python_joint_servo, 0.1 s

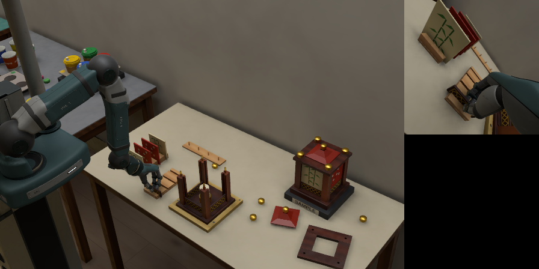R joints -76 63 124 -45 -17, 158 416 33, 18 0 -98, 1 100 0, 2, tips 15 38 124, 24 55 125, 7 55 126. Torso joints 753. Base. Camera 1358 -516 1361, -57 58 -59, 75 66 -7
arm.servo_j([-1.327, 1.100, 2.167, -0.792, -0.288])
arm.gripper.move(0.002)
arm.move_thumb(0.015, 0.038, 0.124)
arm.move_index(0.024, 0.055, 0.125)
arm.move_middle(0.007, 0.055, 0.126)
torso.move(0.753)
base.move(0.000, 0.000, 0.000)

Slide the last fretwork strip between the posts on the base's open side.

arm.servo_j([-1.326, 1.047, 2.202, -0.773, -0.289])
arm.gripper.move(0.000)
arm.move_thumb(0.015, 0.043, 0.123)
arm.move_index(0.024, 0.055, 0.126)
arm.move_middle(0.007, 0.052, 0.124)
